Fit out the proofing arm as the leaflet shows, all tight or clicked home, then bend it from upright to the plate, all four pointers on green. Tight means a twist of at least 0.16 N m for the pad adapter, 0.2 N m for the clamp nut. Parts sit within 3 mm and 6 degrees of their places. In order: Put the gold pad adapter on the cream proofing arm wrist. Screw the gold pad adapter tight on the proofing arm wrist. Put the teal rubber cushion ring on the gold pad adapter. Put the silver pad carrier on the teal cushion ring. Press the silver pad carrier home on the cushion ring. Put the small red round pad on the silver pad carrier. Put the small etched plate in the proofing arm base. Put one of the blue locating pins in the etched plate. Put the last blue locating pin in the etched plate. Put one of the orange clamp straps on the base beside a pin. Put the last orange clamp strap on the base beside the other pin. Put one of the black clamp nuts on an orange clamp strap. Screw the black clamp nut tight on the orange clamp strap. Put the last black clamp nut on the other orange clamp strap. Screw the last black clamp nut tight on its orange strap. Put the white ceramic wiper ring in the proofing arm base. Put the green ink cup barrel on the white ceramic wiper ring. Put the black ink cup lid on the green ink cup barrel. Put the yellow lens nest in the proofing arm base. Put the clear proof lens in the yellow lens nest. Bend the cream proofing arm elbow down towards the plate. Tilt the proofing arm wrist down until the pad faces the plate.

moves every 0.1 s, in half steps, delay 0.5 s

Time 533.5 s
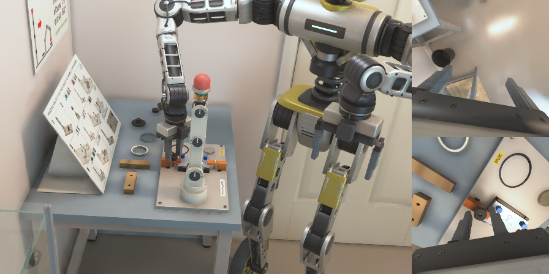C531 R487722588500600500552500586035e476623644 L580649477500600500584500445110e644611504

R500500500500458500500
hold
hold
R500500500500500500477
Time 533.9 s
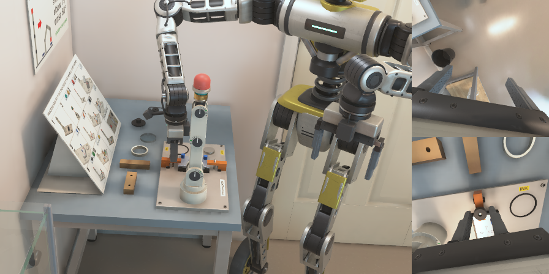C531 R487723588500600500472500596035e476622642 L580649477500600500584500445110e644611504

hold
hold
hold
R499500502500526500500
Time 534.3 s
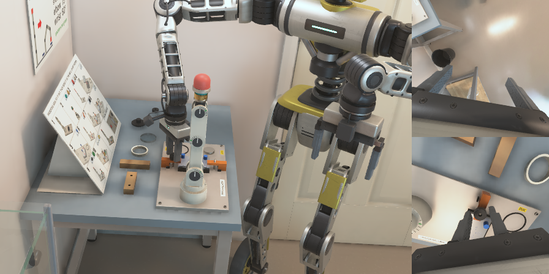C531 R487723588500600500445500584035e476622642 L580649477500600500584500445110e644611504

R499500502500570500500
R500500500502600501500
R500500500502608501500e501504503
R500500500500610500500
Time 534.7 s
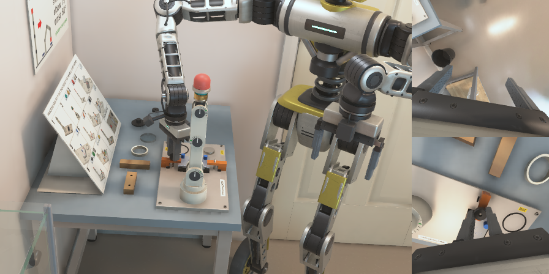C531 R487723588500600500445500584023e476622642 L580649477500600500584500445110e644611504

R500500500500612500500
R500498500500612500500
R500498500500610500500e501504503
R500498500500610500500
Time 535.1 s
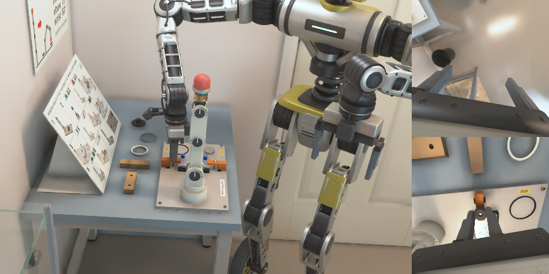C531 R487723588500600500497500600023e476623643 L580649477500600500584500445110e644611504

R500498500500610500500
R498498499500610500500
R498498499500612500500e501502503
R498498499500612500500
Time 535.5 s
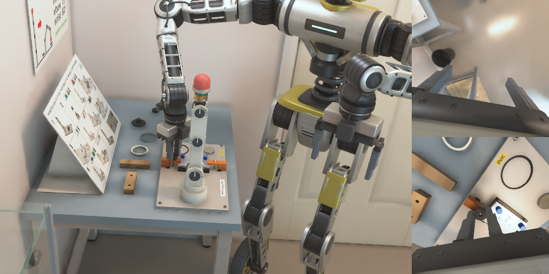C531 R487723588500600500579500561023e477625645 L580649477500600500584500445110e644611504

R498498499500612500500
R498498499500610500500
R498498499500610500500e501502503
R498498499500612500500
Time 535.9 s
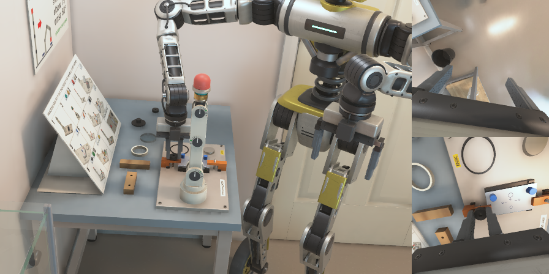C531 R487723588500600500600500494023e477626646 L580649477500600500584500445110e644611504

R498498499500612500500
R498498499500610500500
R497498501499610502500e500502507
R497498501499612502500
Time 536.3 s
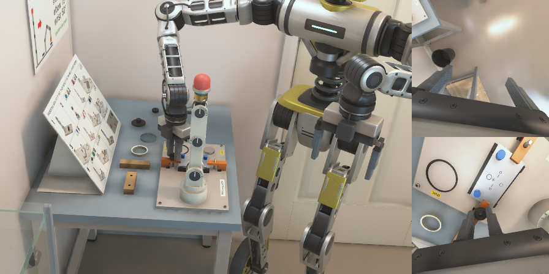C531 R487723588500600500554500416023e477627647 L580649477500600500584500445110e644611504

R497498501500612500500
R497498501500586500500
R497498501500542500500
hold
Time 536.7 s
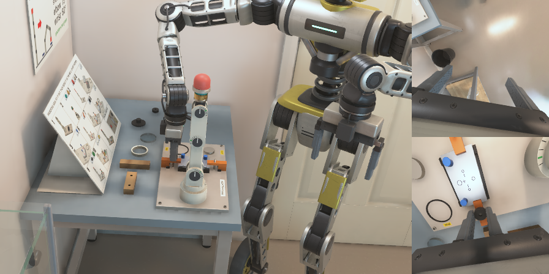C531 R487723588500600500484500401023e478629648 L580649477500600500584500445110e644611504

hold
R497498501499500502514
R497498501499498502512
R500498500500498500500
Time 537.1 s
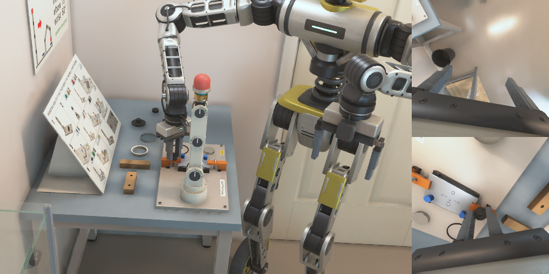C531 R487723588500600500424500435023e478630649 L580649477500600500584500445110e644611504

R502500501
R502502501500492500500
R502502501500454500500e497490494
R500500500500412500500
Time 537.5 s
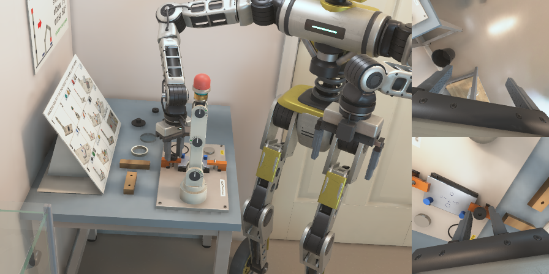C531 R487723588500600500423500436037e478630649 L580649477500600500584500445110e644611504

R499498497500392500500
R502500501502390501500
R500500500500390500500
R500500500500390500500
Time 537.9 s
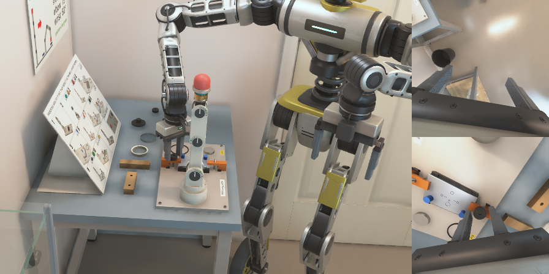C531 R487723588500600500433500425035e478629649 L580649477500600500584500445110e644611504

R499500502500390500500e497488494
R500500500500388500500
R498500499500388500500
R500500500500390500500
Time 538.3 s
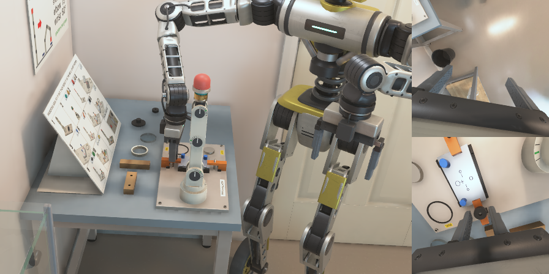C531 R487722588500600500509500400035e477628648 L580649477500600500584500445110e644611504

R500500500500390500500
R502500501500390500500e498490492
R500500500500390500500
R500500500500390500500
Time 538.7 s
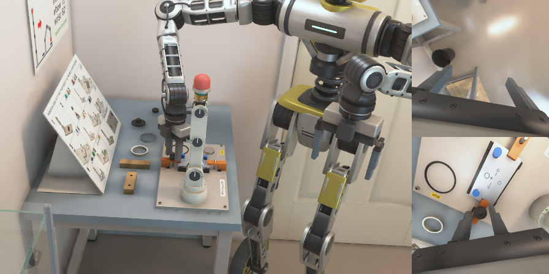C531 R487722588500600500573500432035e477627647 L580649477500600500584500445110e644611504

R500500500500390500500
R500500500500388500500e498490492
R500500500499388502500
R501500498499390502500
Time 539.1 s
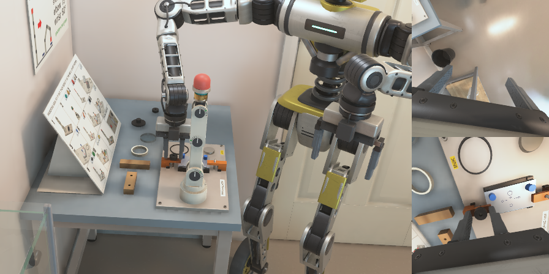C531 R487722588501600500598500519035e477625645 L580649477500600500584500445110e644611504

R500500500500390500500
R500500500500396500500e498490492
R500500500500436500500
R500500500500478500500
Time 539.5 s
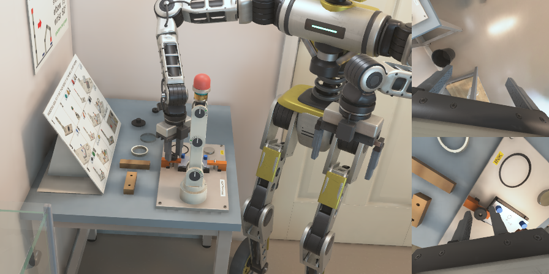C531 R487723588500600500560500580035e476624644 L580649477500600500584500445110e644611504

hold
R499500502500500500477
hold
hold
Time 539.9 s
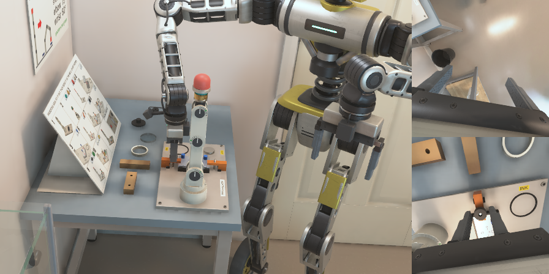C531 R487723588500600500486500599035e476622643 L580649477500600500584500445110e644611504

hold
hold
R500496500
R500494500502508501500
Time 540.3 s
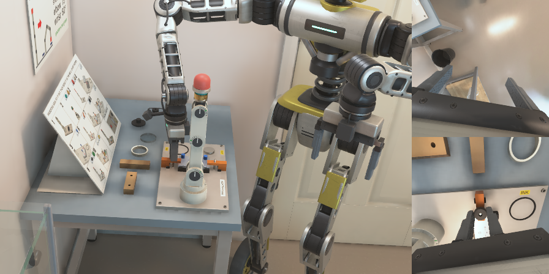C531 R487723588500600500484500599025e476622643 L580649477500600500584500445110e644611504

R500494500502548501500
R500494500500588500500
R500494500500606500500
R500494500500610500500e501502503
R500494500500610500500
R500494500500610500500
R500494500500612500500
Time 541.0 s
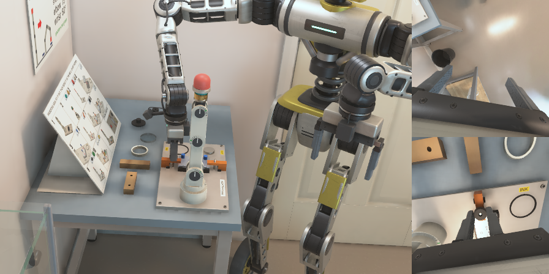C531 R487723588500600500499500600025e476623643 L580649477500600500584500445110e644611504

R500494500500612500500
R498494499500610500500e501502503
R498494499500610500500
R498494499500612500500
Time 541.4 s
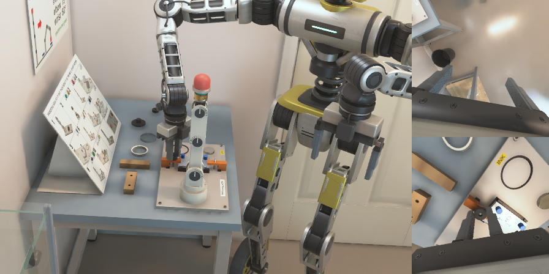C531 R487723588500600500579500562025e477625645 L580649477500600500584500445110e644611504

R498494499500612500500
R498496499500610500500e501502503
R500496500500610500500
R498496499500612500500
